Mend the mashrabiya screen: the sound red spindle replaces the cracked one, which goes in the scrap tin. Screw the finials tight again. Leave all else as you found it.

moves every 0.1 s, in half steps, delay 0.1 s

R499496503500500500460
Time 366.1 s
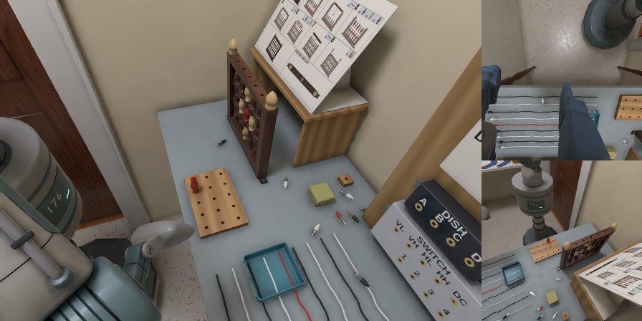C548 R475625261501600500494500600090e413503305

R500494511500502500460
R504490526500502500460
R515480552500514500460
R525470581500530500479
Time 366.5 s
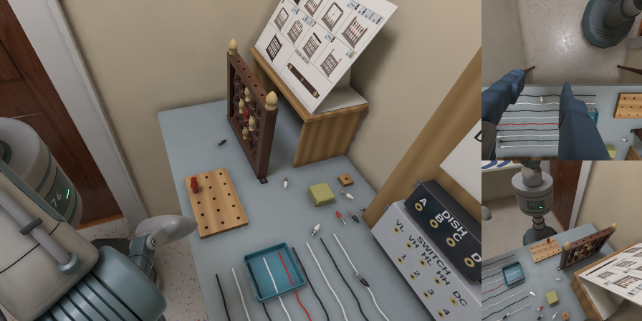C548 R477623266500600500498500600049e413501308

R532466597500548500500
R532464604500564500500
R533464605500572500500
R535462605499574498500
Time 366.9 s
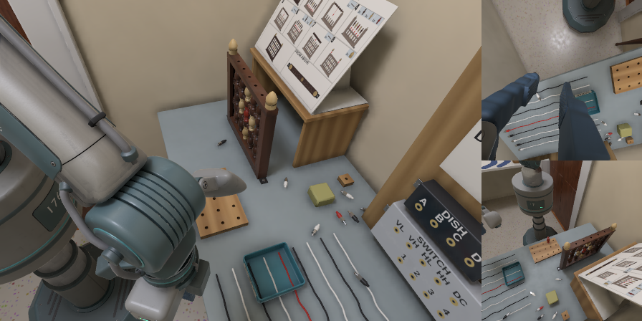C548 R484616287500600499540501592040e413496319

R535462605500574500500
R532462604500576500500
R532464604500576500500
R535464605501574497500
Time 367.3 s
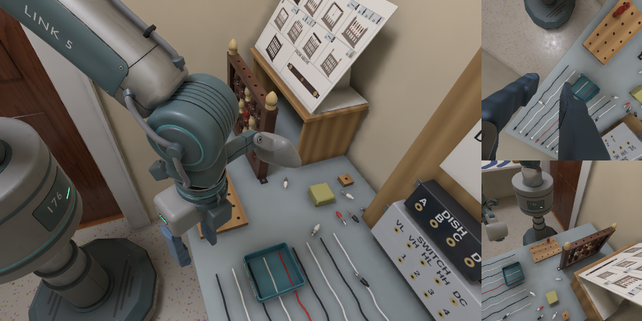C548 R492609308499600499582501557040e414494330

R535464605501574497500
R533464605499574498500
R533462605500574500500
R533464605500574500500
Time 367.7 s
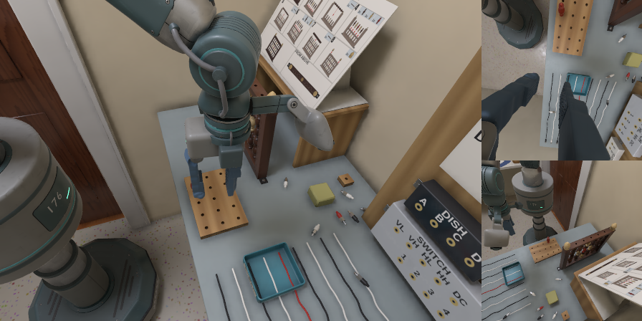C548 R499602331500600499600500507040e415493340

R534464603502574499500
R535464605501574497500
R535464605499574498500
R535466605500574500500
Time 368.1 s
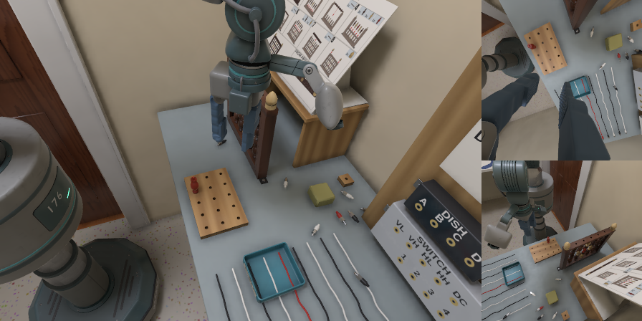C548 R507594352500600499589500454040e418495349

R540470602500574500500
R548476599499574498500
R554486594499562498500
R559494590502544499500
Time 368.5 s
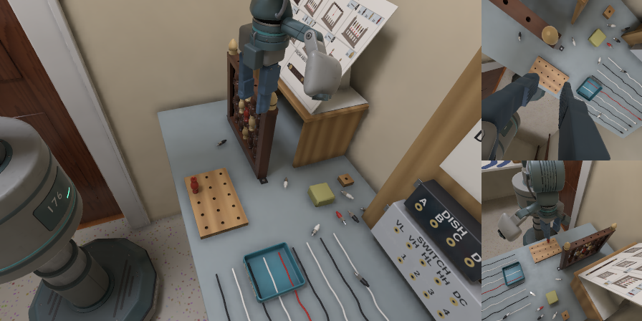C548 R515590371500600499558499419040e423500356

R552498574502526499500
R536500550
R517498525
R504496509502500499500
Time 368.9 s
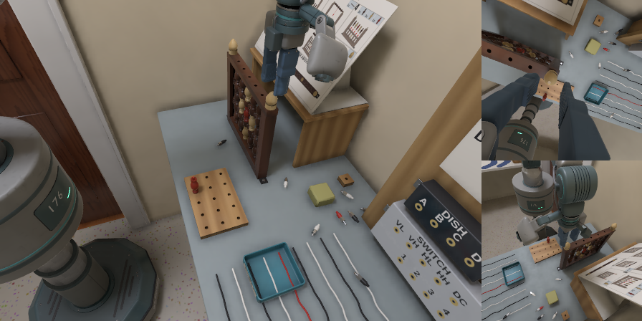C548 R525590385500600499544500410040e433512364

hold
R498498496
hold
hold
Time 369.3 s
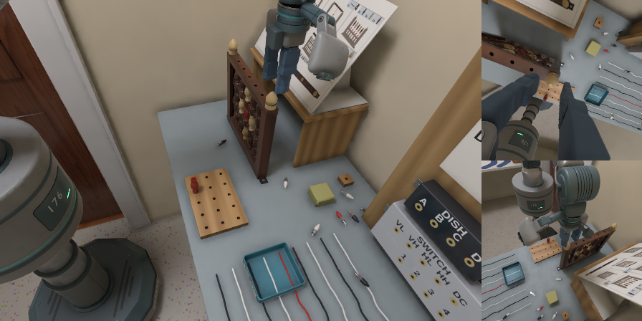C548 R526590386500600500544500410040e434514364

hold
hold
hold
R497496497
R495494498
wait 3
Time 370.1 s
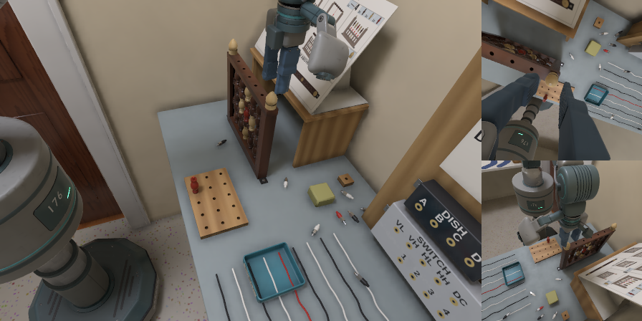C548 R525589386500600500544500410040e433513364

R492512501
R488528503499498498500
R488548503
R492556501
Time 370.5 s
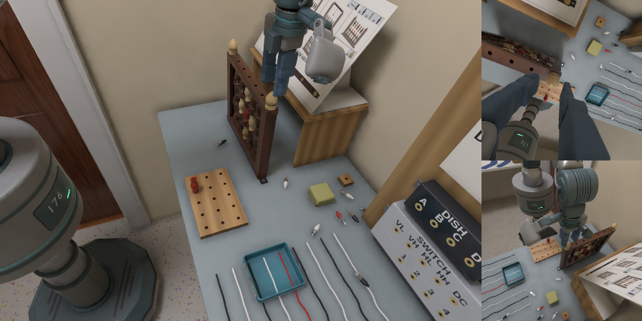C548 R524594386500600500545500411040e433513365

R494548500
R494530502500500500460
R494512502
hold
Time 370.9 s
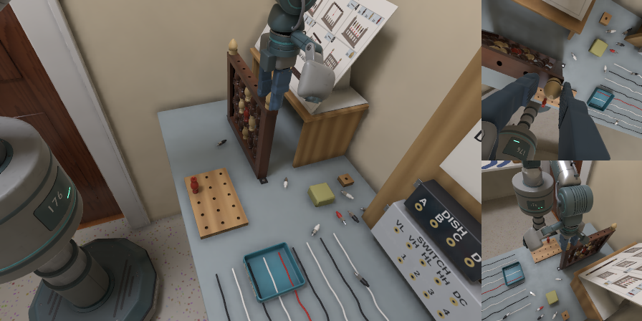C548 R524603387500600499545499411037e434514365

hold
R498498501500496500500
R501496502502476499500
R503496503502448499500
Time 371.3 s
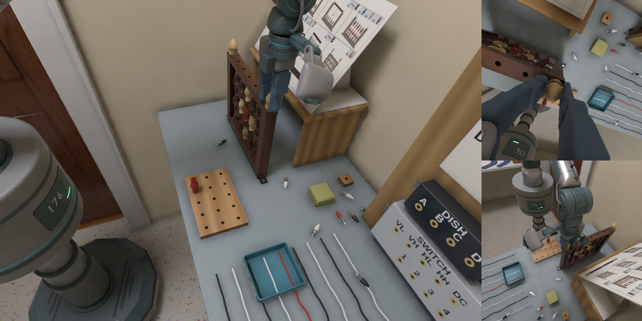C548 R524603387500600499547499412026e434514365

R505494507501418502500
R506494508501398502500
R503494512502388499500
R502494514502386499500
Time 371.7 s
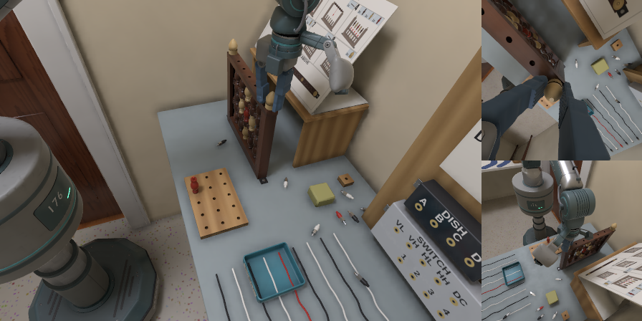C548 R525603388500600499590500456026e435516367

R497494514503386501500
R495494515503388501500
R493494514503388501500
R490494513503386503500
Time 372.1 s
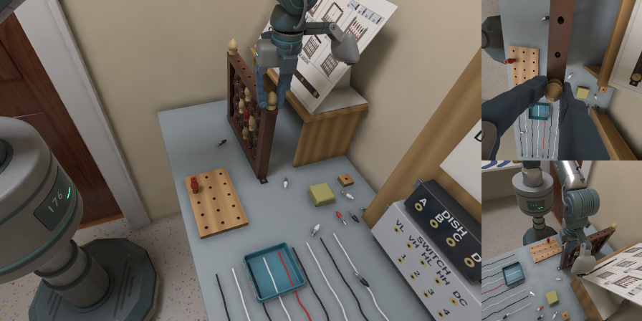C548 R525603391501600499593500537026e435516368

R488494512502386504500
R484494509501388502500
R483494507501388502500
R482494503501388502500
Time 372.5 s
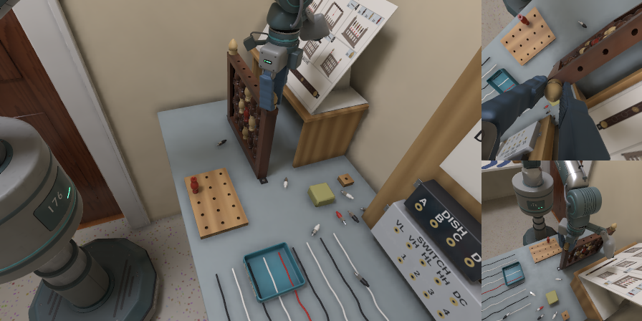C548 R524603393501600500535500594026e433515368

R481494501501386502500
R481494497499386503500
R482494494499388503500
R484494492499388503500
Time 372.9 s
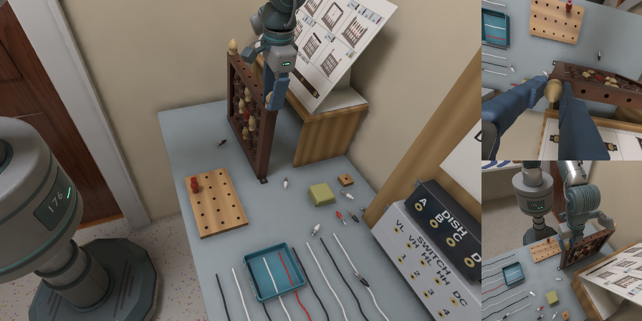C548 R521603393501600500454500589026e431512368

R485494489499386503500
R488494488499386503500
R490494487498388501500
R494494485500388500500
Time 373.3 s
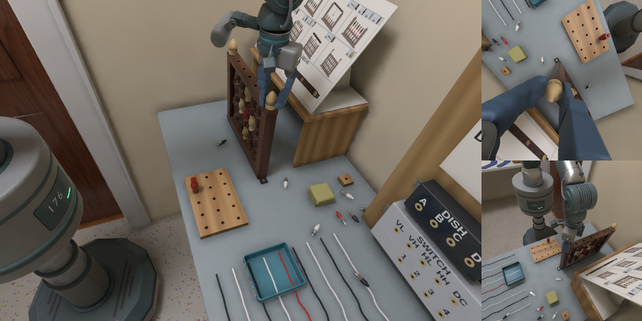C548 R519603391500600500404500526026e430510367

R496494484500386500500
R500494485498386501500
R503494486498388501500
R504494488498388501500
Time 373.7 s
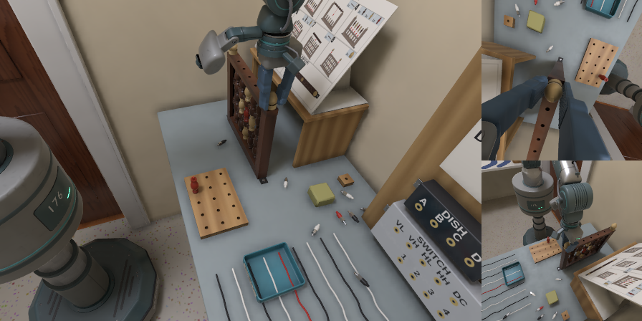C548 R519603388500600500416500446026e431510365

R507494491500386500500
R508494492500390500500
R507494495500408500500
R506494498500430500500
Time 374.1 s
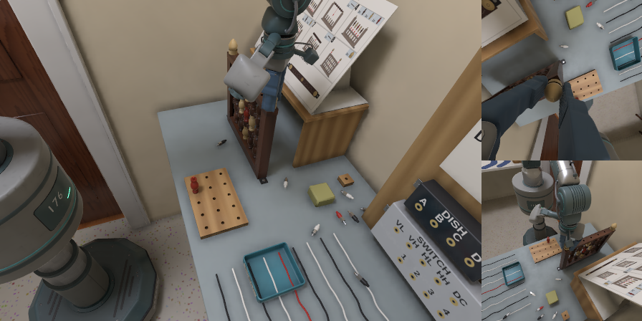C548 R521603387500600500480500402026e432512365

R502494499499462498500
R499494498499486498500
hold
R497494499500500500500
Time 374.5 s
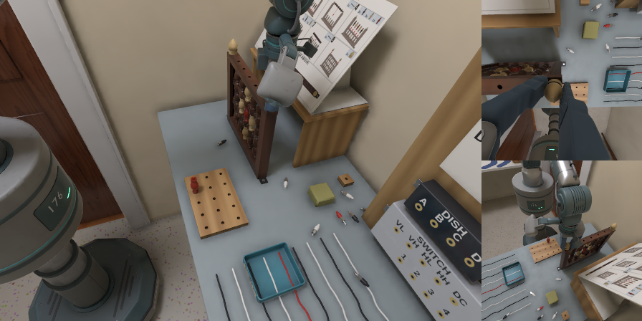C548 R522603387500600500504500400026e432512365

hold
R497494499500500500514
hold
hold
hold
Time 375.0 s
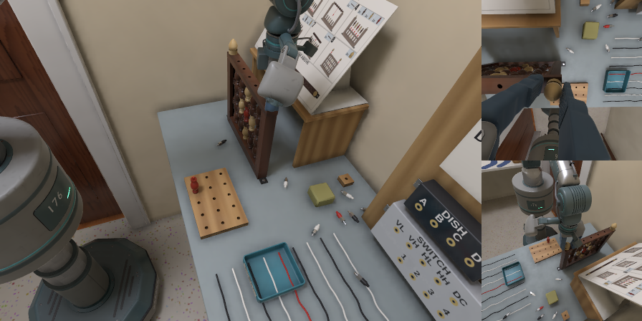C548 R522603386500600500504500400040e432512365

R497498499500506500500
R494498496500526500500
R491498495500550500500
R488496496500578500500
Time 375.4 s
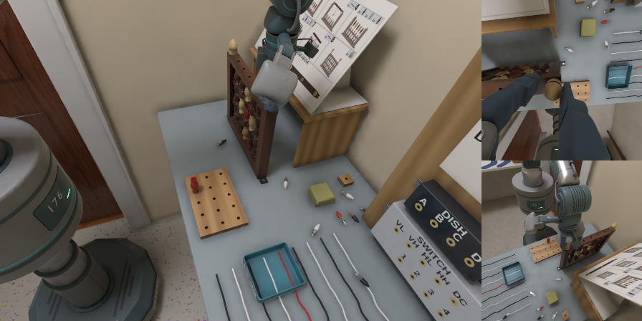C548 R522603386500600500486500401040e432512365

R485496500500598500500
R483498505500606500500
R484498509500608500500
R488498514500610500500
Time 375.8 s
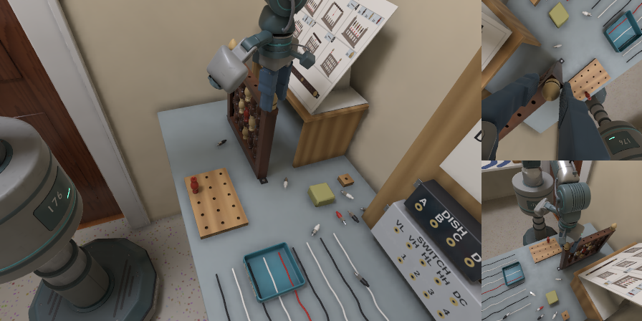C548 R519603387500600500429500429040e431510365

R491496515500610500500
R494498516500608500500
R495498515500608500500
R499498513500608500500
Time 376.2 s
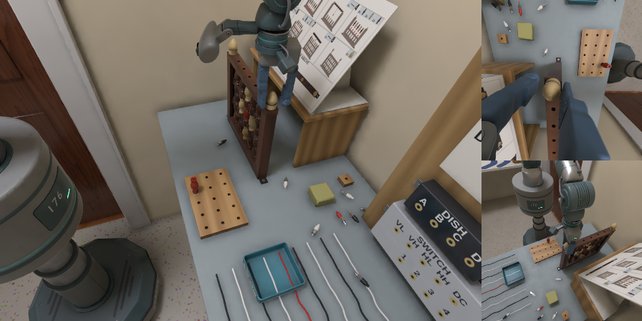C548 R518603390500600500400500502040e430510366

R504496514500608500500
R507496512499608498500
R508498510499608498500
R511498506501608497500
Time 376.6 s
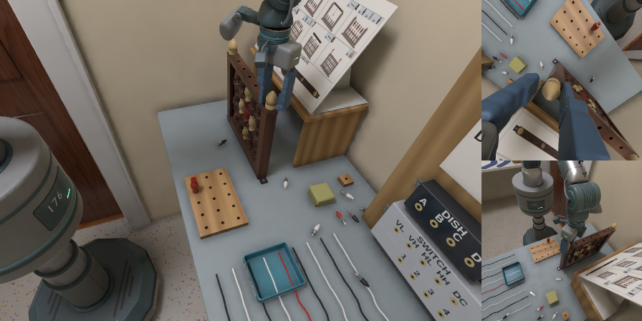C548 R520603394500600499439501579040e431512369

R513498505501610497500
R514498503501610497500
R513498499502608499500
R513496495501608497500
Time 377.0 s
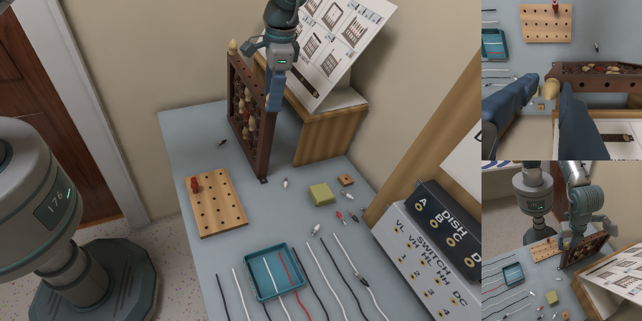C548 R523603395500600500514500599040e434516369

R514496492499608498500
R511498489499608498500
R509498485499608498500
R506496484499608498500
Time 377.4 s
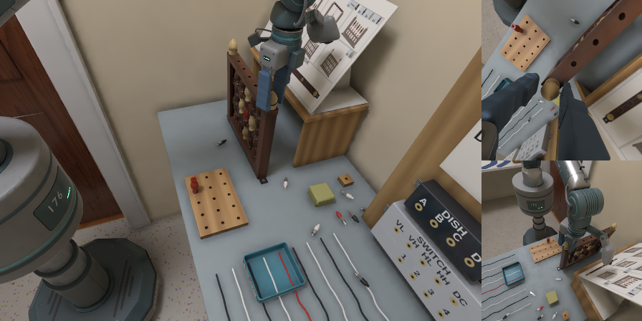C548 R526603393500600500580500559040e436518368

R504496483499606498500
R498498486499590498500
R493498488499566498460
R491496493500536500500
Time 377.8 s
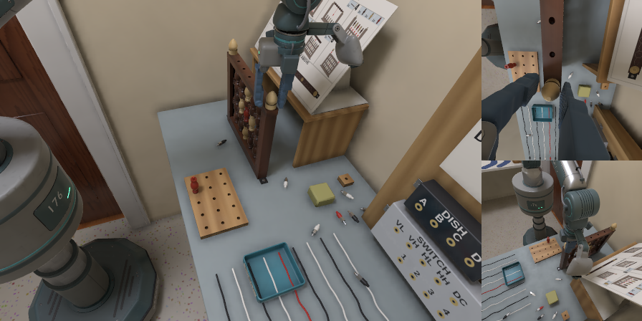C548 R526603390500600500600500498039e436517367

R494496496500512500500
hold
R500496500500494500500
R499496503500474500500
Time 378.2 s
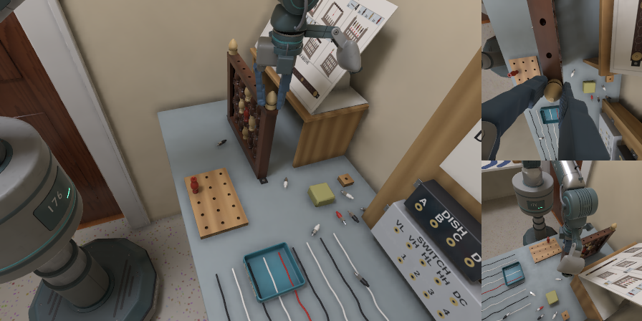C548 R526603390500600500600500493027e435517367

R498496505500450500500
R497496508501422502500
R496494510501400502500
R493494509501392502500
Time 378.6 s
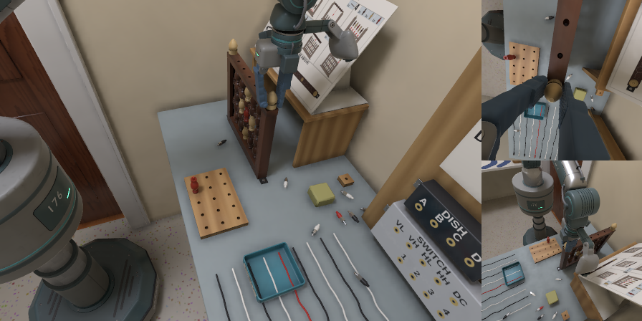C548 R525603392501600499590500544026e435517368

R490494508501390502500
R488494507501390502500
R487494505501390502500
R486494502499390503500
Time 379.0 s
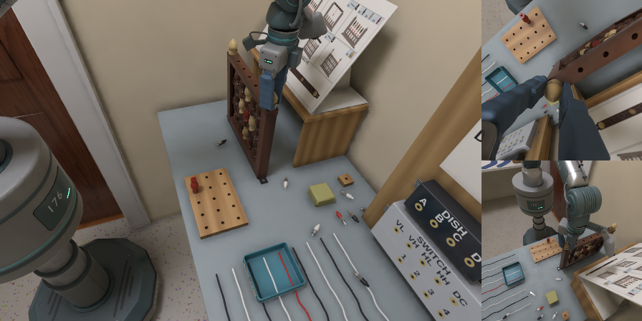C548 R523603393501600500532500595026e433515368

R485494500499390503500
R486494497499390503500
R487494495499390503500
R488494492499390503500
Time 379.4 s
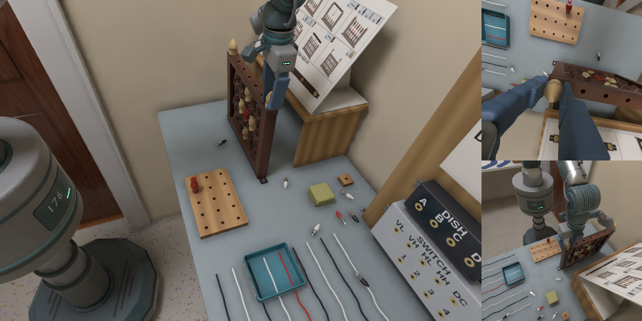C548 R521603393501600500464500593026e432513368

R489494489498390501500
R491494489500390500500
R493494488500390500500
R496494486500390500500
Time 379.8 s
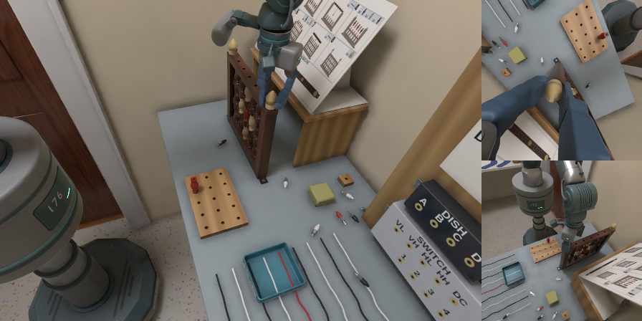C548 R519603391500600500404500529026e431511367

R498494486500390500500
R501494487500392500500
R503494486500392500500
R505494487499390498500
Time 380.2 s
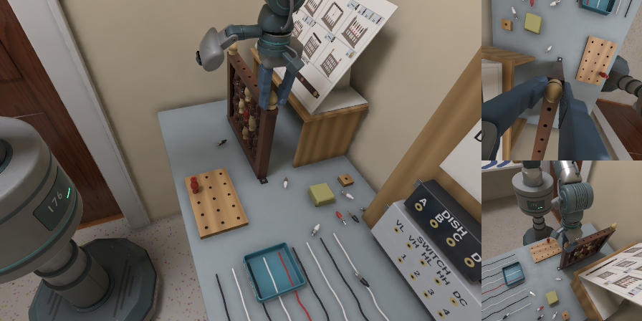C548 R519603388500600500412500452026e431511366

R508494488499390498500
R510494492499392498500
R510494494500396500500
R509494496500412500500
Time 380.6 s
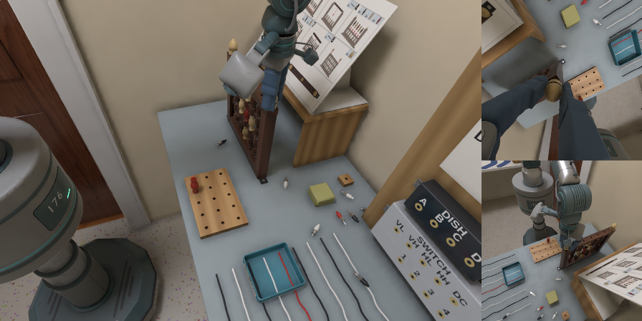C548 R521603387499600500473500404026e432512365

R507494497501434497500
R504494498501464497500
R502494499501486497500
hold
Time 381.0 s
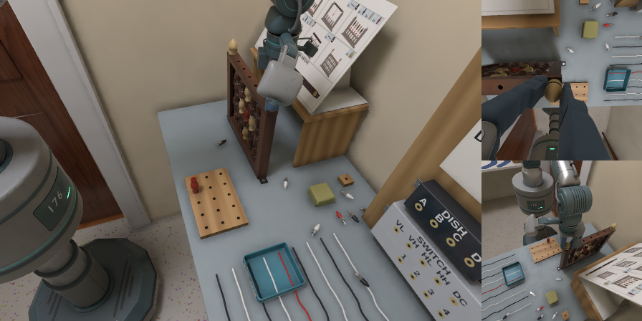C548 R522603387500600500504500400026e433513365

R499494498
R499494498500502500514
hold
hold
hold
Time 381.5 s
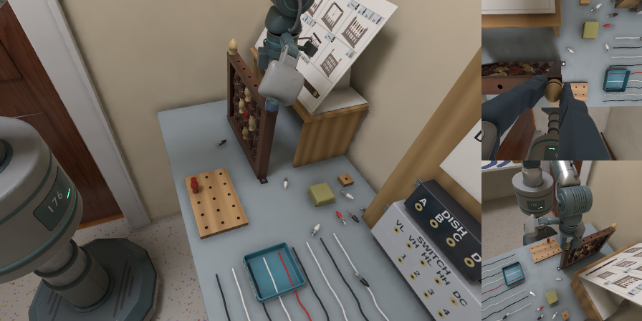C548 R523602386500600499504499400034e433513365

hold
hold
R496498500500504500500
R492498497500524500500
R489498494500550500500
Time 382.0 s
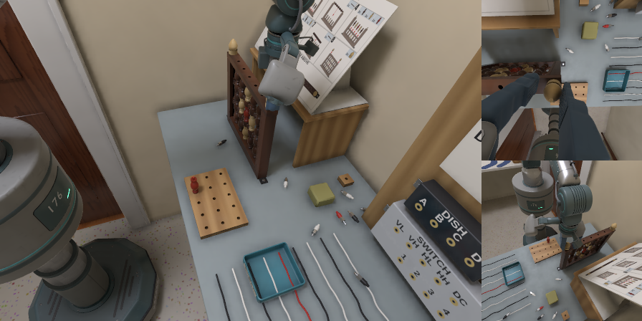C548 R523602386500600499503499400040e433513365

R485496495499578498500
R485496500499598498500
R483496507500608500500
R485498511500610500500
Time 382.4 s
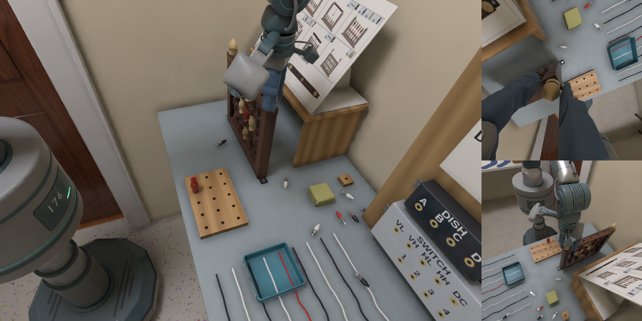C548 R520602386500600499444500417040e431510365

R488498514500608500500
R491498515500608500500
R493496514500608500500
R497496514499610498500
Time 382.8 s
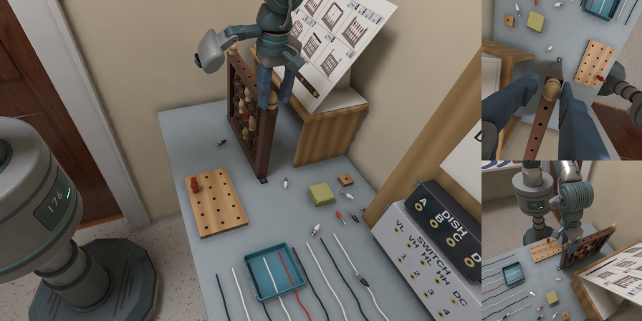C548 R518602389500600499402500482040e430510367

R502496514501610497500
R504498514502608499500
R505498511502608499500
R508498510500608500500
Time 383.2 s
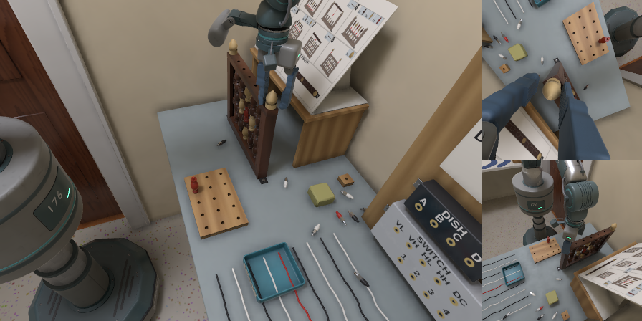C548 R519602393500600500418500558040e431511368

R510498509499608498500
R513498505499608498500
R513498501501608497500
R514498498501608497500
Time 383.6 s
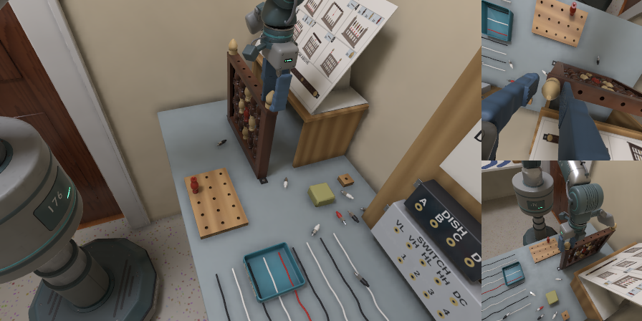C548 R522602395500600499484501599040e433515369

R513496495501610497500
R512496493499610498500
R511498489499608498500
R510498487499608498500
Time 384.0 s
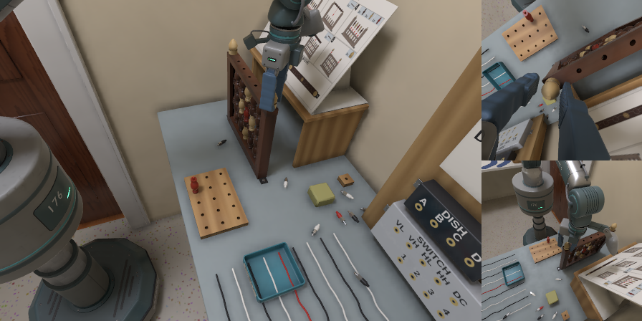C548 R525602394500600499560501580040e435518369

R506496484499608498500
R504496483499606498500
R498498484499588498500
R493498488499566498460
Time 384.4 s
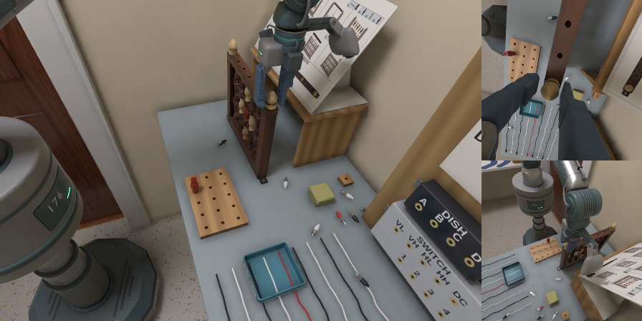C548 R527602391500600500599500515040e436518367

R493496494499536498500
R495496498500512500500
hold
hold
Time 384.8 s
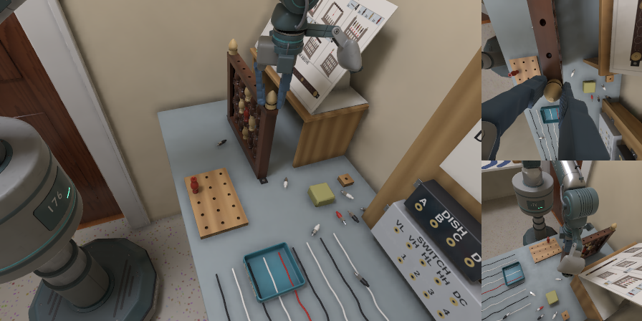C548 R526602390500600500600500492027e435517367

hold
R499494498500496500500
R500494500500474500500
R500494504500448500500
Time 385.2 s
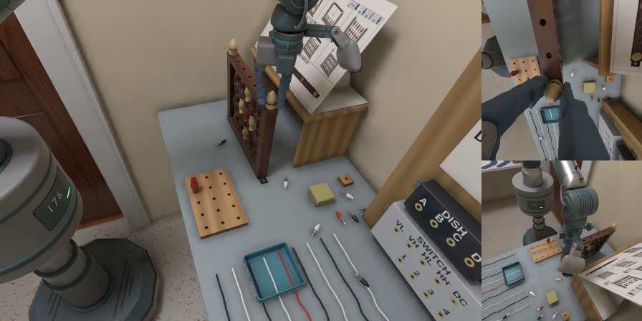C548 R526603390500600500600500493026e435517367

R499494507501420502500
R496494510501402502500
R493494509501392502500
R492494508501388502500
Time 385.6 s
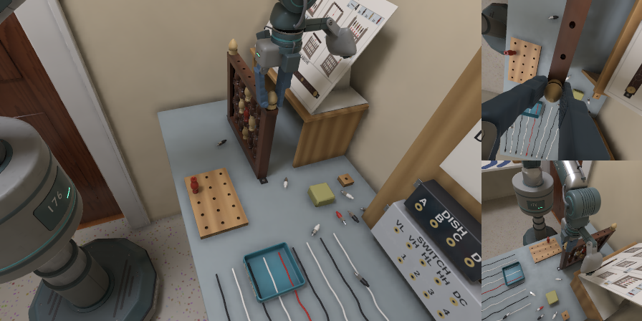C548 R525603392501600499586500551026e435516368

R490494506501388502500
R489494505501388502500
R488494503501388502500
R487494499501390502500
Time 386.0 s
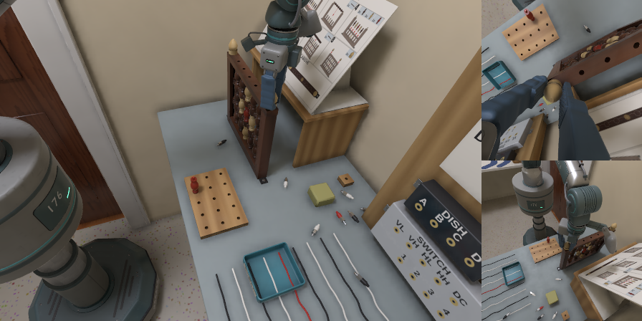C548 R523603393501600500523500597026e433514368

R488494496499390503500
R487494495499388503500
R488494492499388503500
R490494491498388501500
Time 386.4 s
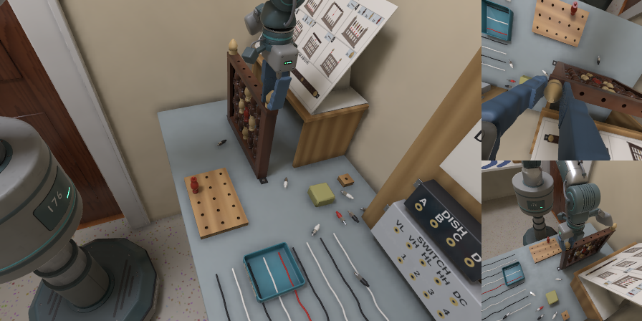C548 R520603393500600500446500584026e431512368

R493494488498388501500
R495494487500388500500
R496494486500390500500
R499494487498390501500
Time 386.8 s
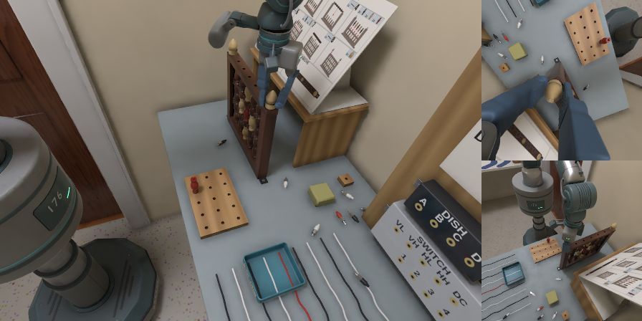C548 R519603391500600501402500520026e430510366

R501494487498388501500
R504494488500388500500
R506494489500390500500
R509494490499390498500
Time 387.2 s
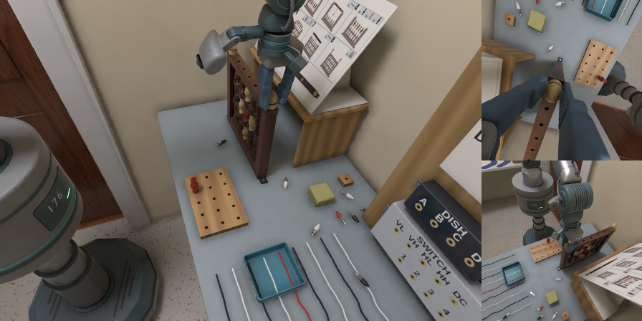C548 R519603388500600500417500444026e431511365

R510494492499388498500
R510494494499392498500
R509494496499410498500
R507494497500434500500
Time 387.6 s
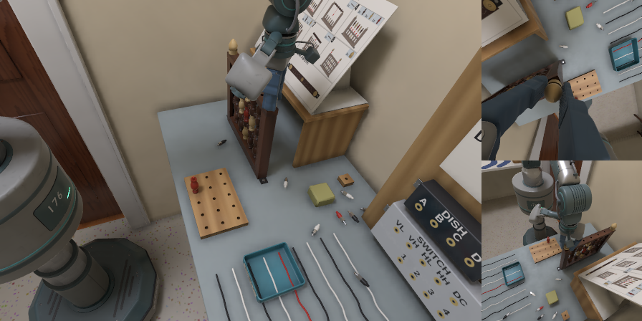C548 R522603387500600500481500402026e433512365

R504494498502464499500
hold
hold
hold
